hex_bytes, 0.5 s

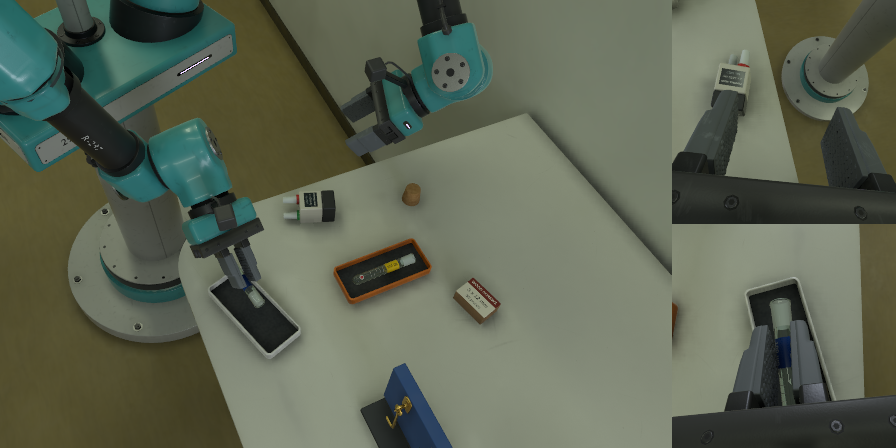R -86 751 431, 42 62 -67, -81 -7 -58, 13. L 73 693 677, -79 61 -8, -10 0 100, 64. Camera 1599, 5 82 57, 100 -6 0

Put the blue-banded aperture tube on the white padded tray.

7D67EE97F800800800FFF7FE80A7FB800800800506
